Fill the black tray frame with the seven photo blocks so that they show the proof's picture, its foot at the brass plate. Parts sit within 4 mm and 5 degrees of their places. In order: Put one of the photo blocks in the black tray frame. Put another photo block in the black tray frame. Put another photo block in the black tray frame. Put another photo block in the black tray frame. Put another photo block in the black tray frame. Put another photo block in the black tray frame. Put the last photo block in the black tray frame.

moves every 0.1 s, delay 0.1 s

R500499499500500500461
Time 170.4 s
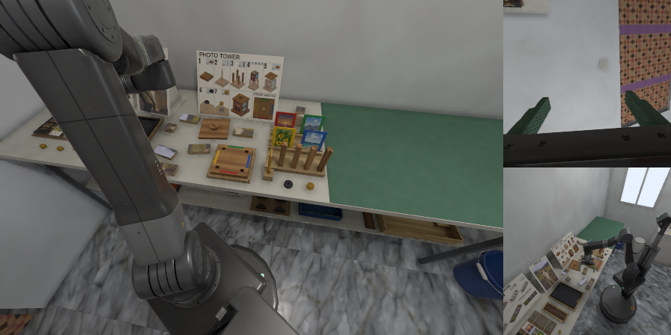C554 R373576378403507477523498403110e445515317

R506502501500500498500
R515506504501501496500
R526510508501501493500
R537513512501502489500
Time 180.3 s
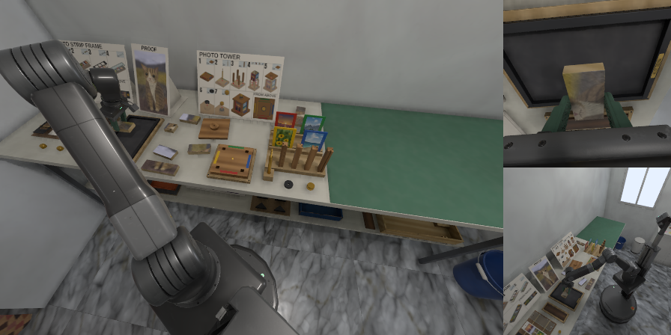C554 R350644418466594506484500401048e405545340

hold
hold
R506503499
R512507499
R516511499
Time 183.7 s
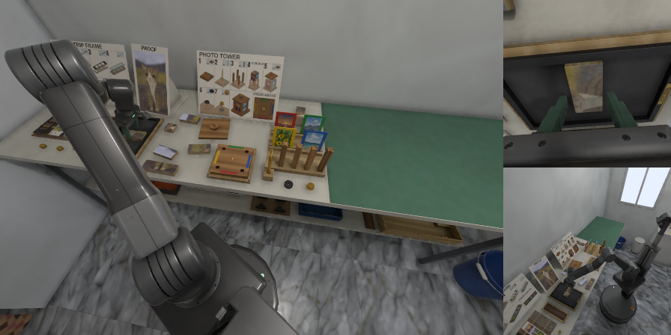C554 R360649417468595506482500402057e409543340

R528475483499506489500
R533483481498507486500
R533490481497507485500
R531493481495507485500
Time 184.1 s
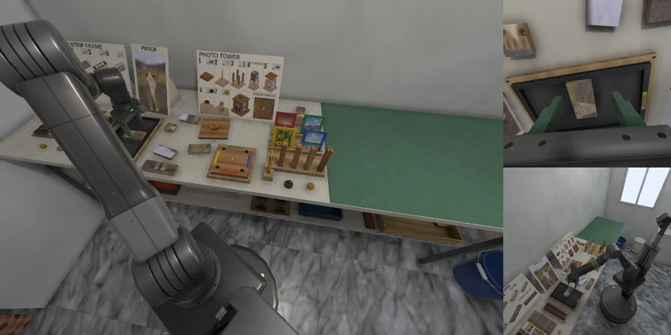C554 R373641410487599506472502404071e412535333

R529495482494507485500
R528496483494506485500
R527497484494505485500
R526497484493505485500
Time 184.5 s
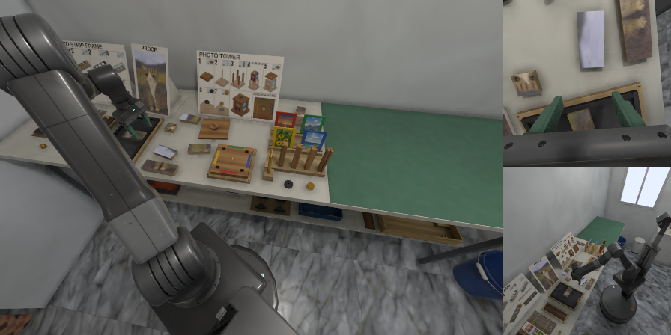C554 R385639403510599497463501407071e412533331

R524498485493505486500
R520498487494504487500
R515498490496503490500
R510499493498502493500
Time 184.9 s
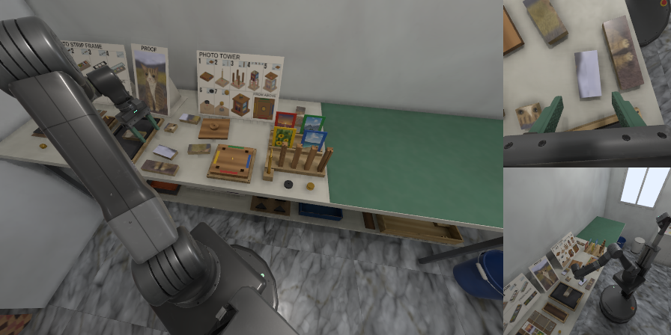C554 R394638397527595488457500410071e411535332

R506499496
hold
hold
hold
R503509497
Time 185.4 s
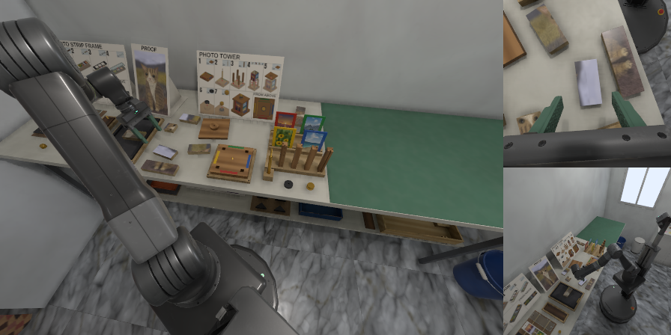C554 R395638397530594487457501410071e411535332

R506519495499499500500
R509526494499497500500
R510530494500497500500
R509527494500498500500
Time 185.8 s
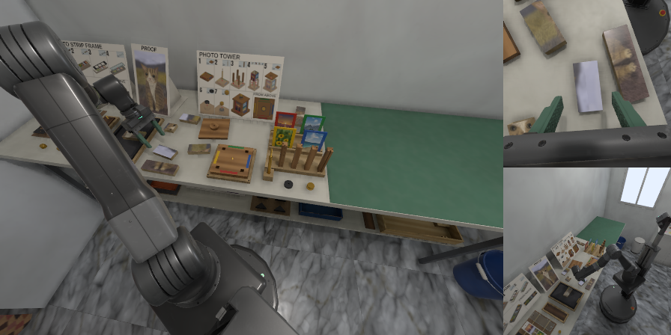C554 R398648395531594486459500409071e410538335

R507521495
R506517496
R505515497
R503508498
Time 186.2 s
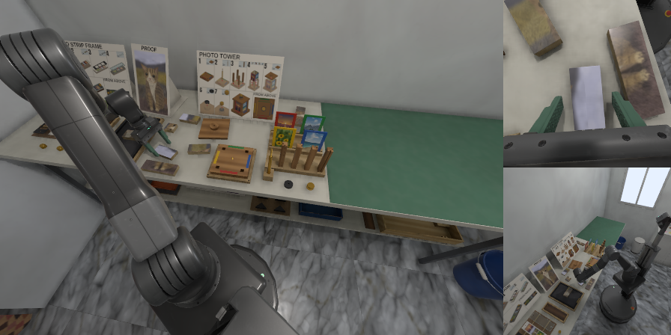C554 R401657393531594486460500408071e409541338

hold
hold
hold
R500499499500499500469
hold
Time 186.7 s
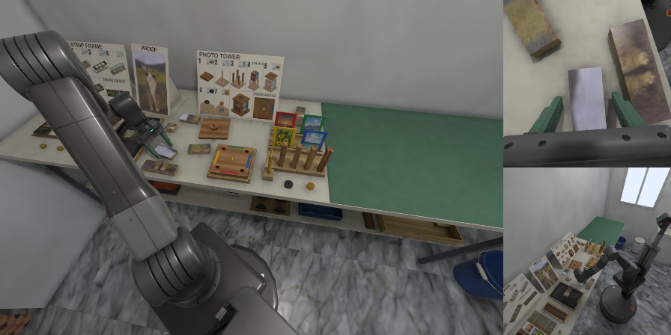C554 R402659393531594487461500408071e409541338

hold
hold
hold
hold
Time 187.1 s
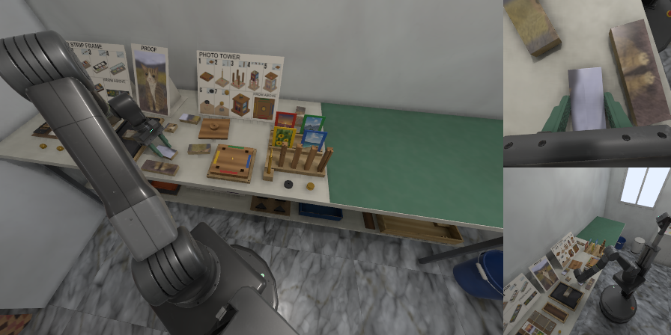C554 R402659393531594487461500408048e409541338

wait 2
R500488499
R499476500500499501500
R495467504500491504500
R491465509499483507500
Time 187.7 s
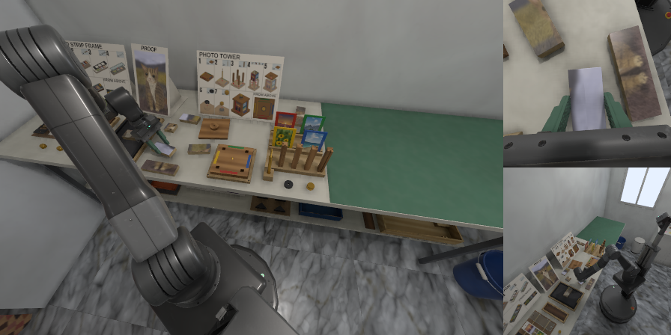C554 R401650394529595489467499406048e411536334

R486473513498476509500
R484485516498471510500
R483493517499469509500
R483494517500469509500
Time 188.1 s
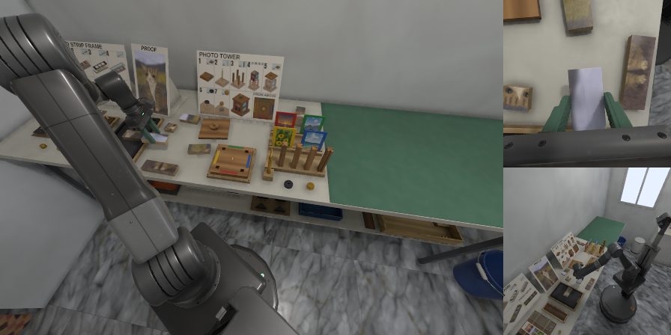C554 R394642401519598496509494401048e413534332

R483495516501469509500
R483495516502469509500
R483495516503469507490
R483495516504469506500
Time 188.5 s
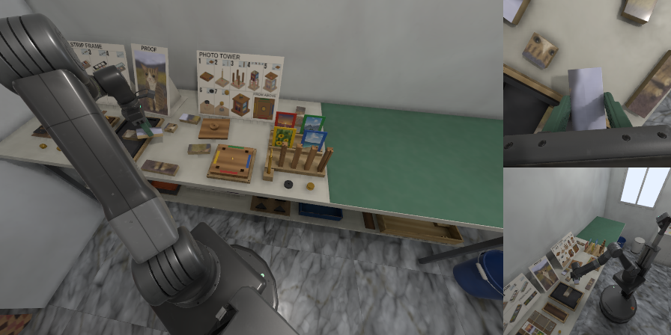C554 R386640409506600504554500416048e413534333

R483496516504468506500
R483496516504468505500
R484496516504468504500
R484496516505468504500
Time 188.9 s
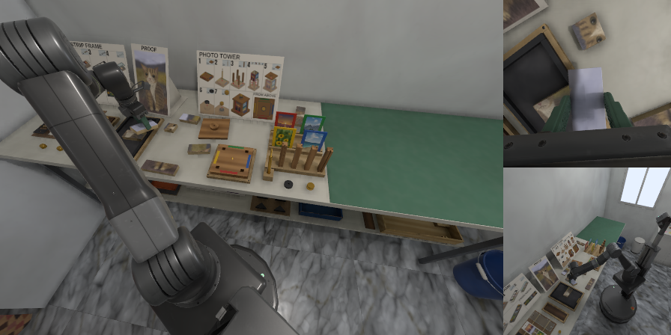C554 R378639417495599510587510452048e413536335

R483497516505468503500
R483498516505468502500
R483499516506468502500
R483499515506468502500
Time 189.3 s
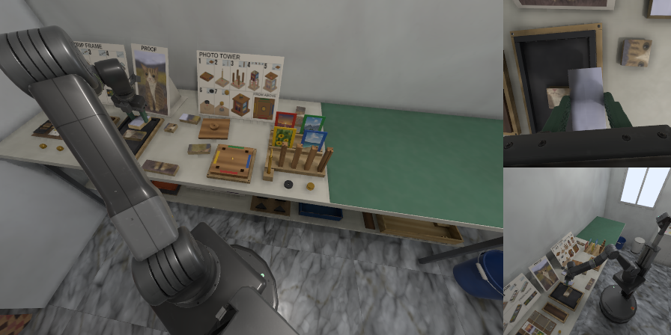C554 R371638424485598513599515500048e411540339

R483499514505468501500
R483500515505468500500
R483501515506468501500
R484501515506468501500
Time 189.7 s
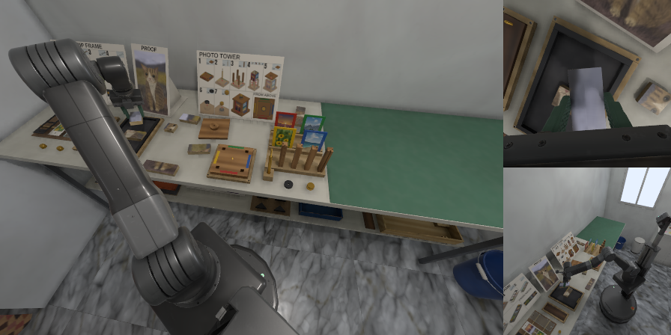C554 R363639431478597512586514548048e409547344

R484501515506469501500
R483502515506469501500
R483502515507468501500
R484503515508468501500
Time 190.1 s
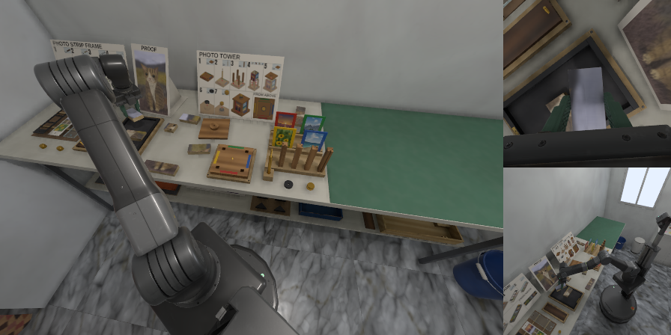C554 R356640439472596508553509584048e406557350

R485510514508471502500
R486517512506474502500
R491520507504483501500
R496518502502493501500
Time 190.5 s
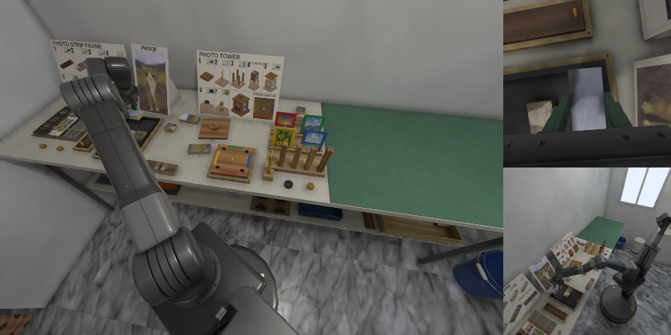C554 R350647444467594505518501598048e403570356

R500509499
R501502499501500500500
hold
hold
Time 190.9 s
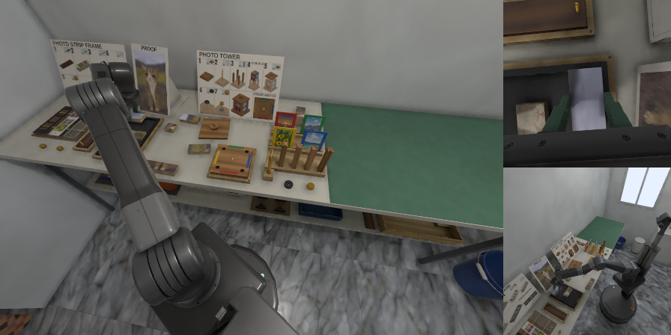C554 R350650444467594506517500599048e403571357

R500502498
R500505498
R500506499
R500506499
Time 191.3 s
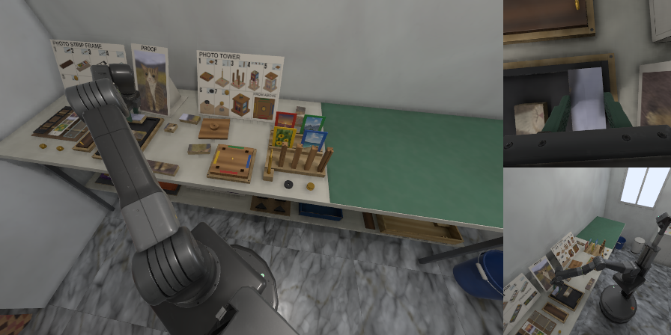C554 R350652444467594505517500599048e402572357

R500506499
R499505499
R499505500
R499505501
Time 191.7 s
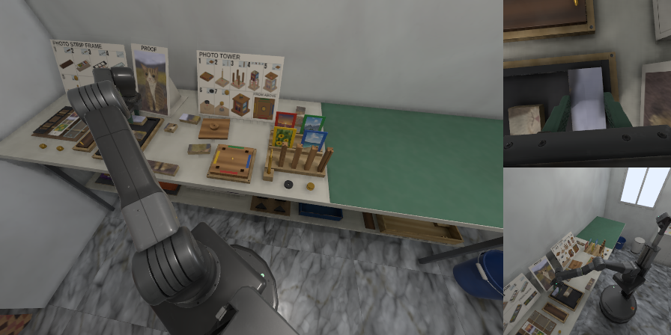C554 R349655445467594506517500599048e402574358

R500503500
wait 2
R500499499500500500510
R500499499500500500509
hold
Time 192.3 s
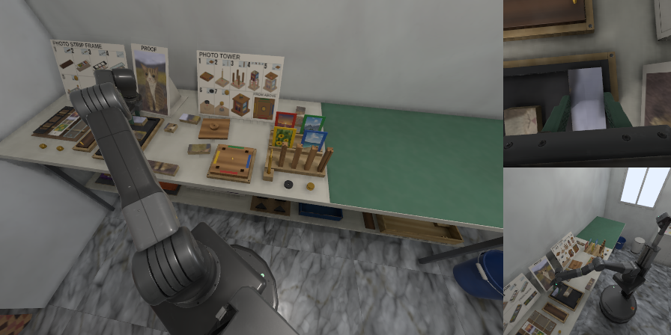C554 R349656445467594505517500599048e402575358

hold
hold
R500499498
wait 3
R500489499
R503479499500500500514
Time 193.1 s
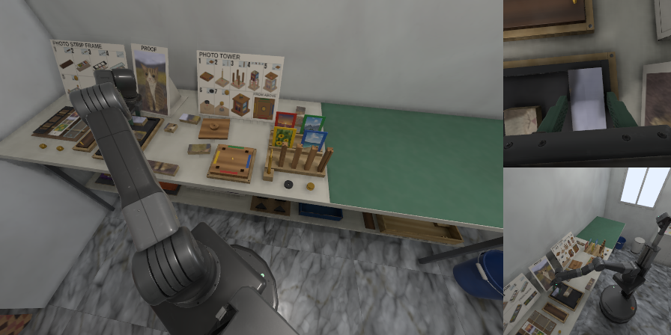C554 R349656445467594505517500599057e402574358

R516472499
R530472500500501500500
R541475501500502501500
R547481502500502501500
